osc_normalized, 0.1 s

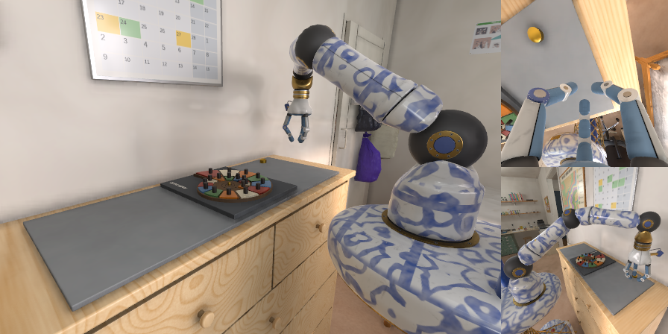R 527 -282 116, 0 2 -100, -82 -57 -1, 26, tips 0 -21 147, 18 10 147, -18 10 146. Base. Camera 30 575 266, 63 -73 -27, -76 -65 2

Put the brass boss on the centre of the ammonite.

[0.030, 0.013, -0.007, 0.000, 0.000, 0.142, 0.41, 0.000, 0.000, 0.000, 0.000, 0.000, 0.000, 0.000, 0.000, 0.000, 0.000, 0.000, 0.000]
